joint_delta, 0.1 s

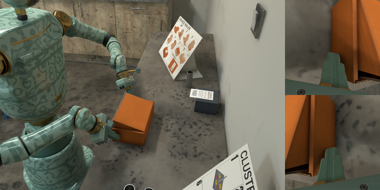R joints 52 49 -62 115 66 -64 69, 509 -142 51, 44 43 -79, 25 -90 -35, 0. L joints 54 48 -67 118 59 -66 83, 500 127 49, 47 -40 -79, -16 -92 37, 0. Torso joints 272. Base. Camera 813 -772 758, -23 78 -58, 96 27 -2

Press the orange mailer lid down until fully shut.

R610479475534617296584500 L522550536516531522514515 B500500500
